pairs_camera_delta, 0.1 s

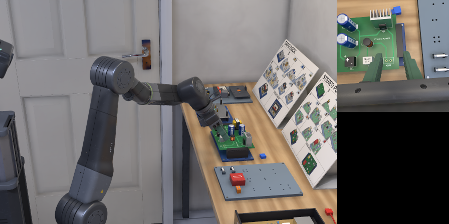R 206 82 1792, 56 72 41, 12 42 -90, 36. Base. Camera 1728, -1 -91 -42

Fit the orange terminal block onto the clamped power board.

position x=+4 y=+29 z=-45 rotation rx=-0.1 ry=+0.1 rz=+0.0 | base forward=+0 left=+0 turn_left=+0.0
